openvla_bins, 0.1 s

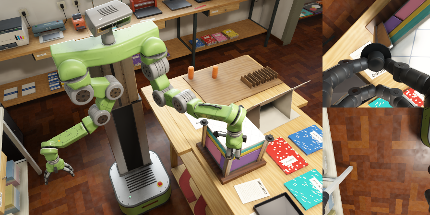R -597 404 1438, -6 76 65, 91 -22 34, 126, tips 18 -74 147, 18 74 147, -18 74 147, -18 -74 147. L 337 213 1125, 20 73 66, 36 -68 64, 15, tips 18 15 146, 18 -17 145, -18 -6 142, -18 5 142. Base. Camera 2070, -6 -71 -70

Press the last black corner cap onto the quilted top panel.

128 128 128 128 128 128 255 128 128 128 128 128 128 128 128 128 128 128 128 128 129 129 128 128 128 1 128 128 128 128 128 128 128 128 128 128 128 128 128 128 128
